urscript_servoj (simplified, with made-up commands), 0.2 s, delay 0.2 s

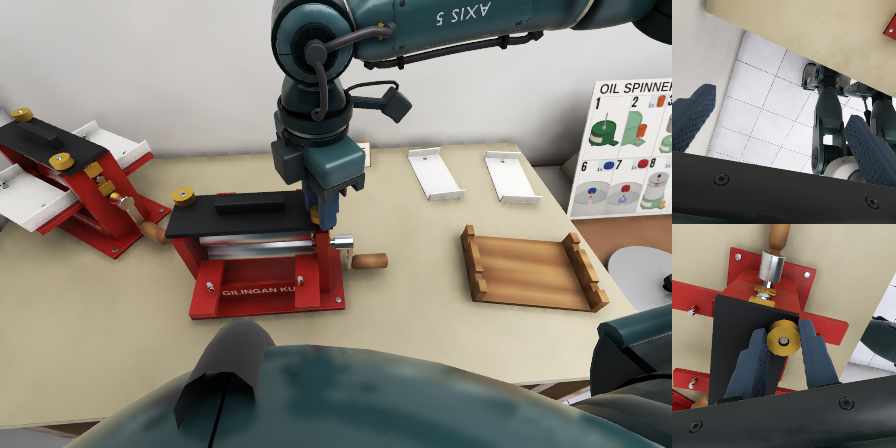R joints 110 29 -102 114 -75 81 -25, 378 -71 197, 1 0 -100, -96 -29 -1, 26. L joints 14 119 13 112 127 -103 26, 299 387 377, 0 0 -100, 0 -100 0, 110. Torso joints 377. Base. Head -15 50. Camera 103 -20 501, 62 -16 -76, -25 -97 0
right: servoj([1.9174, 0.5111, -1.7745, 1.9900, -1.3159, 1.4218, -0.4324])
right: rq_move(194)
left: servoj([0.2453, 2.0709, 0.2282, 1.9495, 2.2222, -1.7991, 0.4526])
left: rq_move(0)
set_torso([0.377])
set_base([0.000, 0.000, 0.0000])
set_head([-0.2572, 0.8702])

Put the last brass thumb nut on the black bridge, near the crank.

right: servoj([1.9152, 0.5123, -1.7810, 1.9935, -1.3212, 1.4129, -0.3817])
right: rq_move(166)
left: servoj([0.2427, 2.0723, 0.2297, 1.9476, 2.2229, -1.7987, 0.4516])
